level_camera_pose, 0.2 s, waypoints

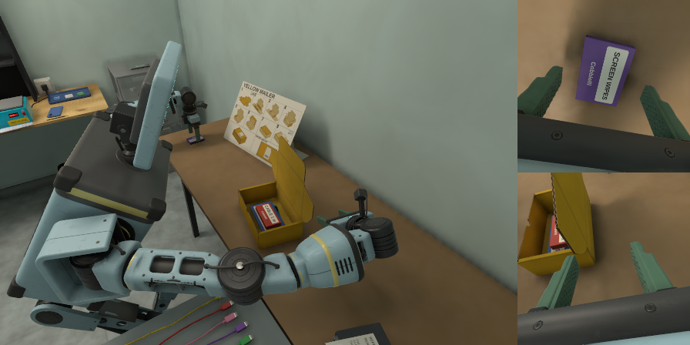R 193 620 632, -29 49 82, 94 0 33, 60. L -347 748 1371, 0 100 1, 53 1 -85, 90. Base. Camera 783, -2 59 81, 100 3 0
R548655408471549582594500533060 L413687593500600501553501415090 B500500500

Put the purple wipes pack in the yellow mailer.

L413692593500600501553501415090
